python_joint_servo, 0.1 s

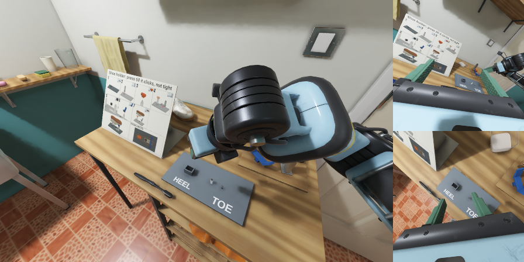R joints 111 23 -61 126 -115 110 73, 458 -52 201, 48 15 -86, 29 -96 0, 60. L joints 26 42 48 139 -79 65 0, 405 339 292, 76 -65 -7, -61 -74 26, 110. Torso joints 355. Base. Camera 218 -6 466, 77 -7 -64, -8 -100 0
right.servo_j([1.931, 0.406, -1.063, 2.205, -2.001, 1.912, 1.274])
right.gripper.move(0.060)
left.servo_j([0.452, 0.729, 0.836, 2.426, -1.383, 1.138, 0.009])
left.gripper.move(0.110)
torso.move(0.355)
base.move(0.000, 0.000, 0.000)

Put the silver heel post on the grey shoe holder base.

right.servo_j([1.929, 0.413, -1.059, 2.213, -1.998, 1.912, 1.275])
left.servo_j([0.452, 0.730, 0.837, 2.435, -1.386, 1.136, 0.018])
base.move(0.012, 0.013, -0.015)
